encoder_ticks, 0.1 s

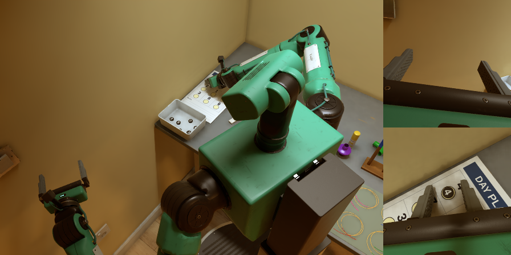R joints 87 47 -124 94 17 -42 -78, 721 -331 28, 76 -6 -65, -8 -100 0, 45. L joints -32 37 54 137 -96 40 -15, 433 473 323, 97 -24 -7, -23 -97 6, 110. Torso joints 649. Base. Camera -268 441 1213, 53 -34 -78, -58 -81 -4
3039,2586,636,3123,2244,1567,1165,45,1685,2470,2657,3602,951,2505,1878,110,649,0,0,2048

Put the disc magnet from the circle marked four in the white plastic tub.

3031,2582,638,3113,2238,1572,1169,45,1685,2470,2657,3602,951,2505,1878,110,649,0,0,2048
